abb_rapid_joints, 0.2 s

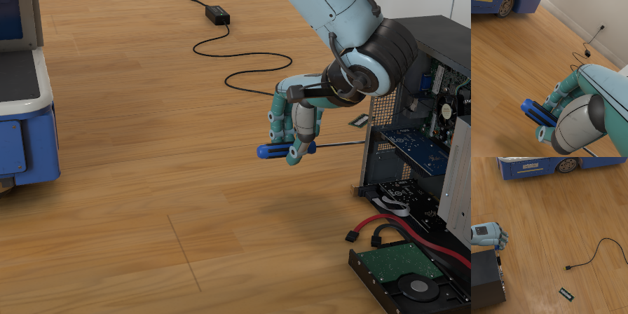R joints -62 117 1 16 38 80 -142, 443 619 98, -19 -5 -98, -98 -9 19, 18, tips 19 38 148, 26 75 149, 4 73 149, -15 71 145, -33 70 130. Camera 1283 236 573, -83 29 -47, 32 95 3
MoveAbsJ [-61.7,117.3,1.2,16.3,38.0,80.2,-141.8], vmax, fine, tool0;
g_MoveTo 18.0;
Set_thumb [19.0,38.5,147.7];
Set_index [25.5,75.2,149.3];
Set_middle [4.3,73.4,149.3];
Set_ring [-15.3,71.5,144.5];
Set_little [-32.6,70.2,129.9];

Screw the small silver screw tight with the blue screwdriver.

MoveAbsJ [-61.5,115.0,3.9,17.4,39.3,78.6,-143.7], vmax, fine, tool0;
g_MoveTo 3.5;
Set_thumb [17.3,54.5,142.7];
Set_index [24.8,65.2,146.3];
Set_middle [4.9,67.7,146.7];
Set_ring [-15.1,69.8,143.6];
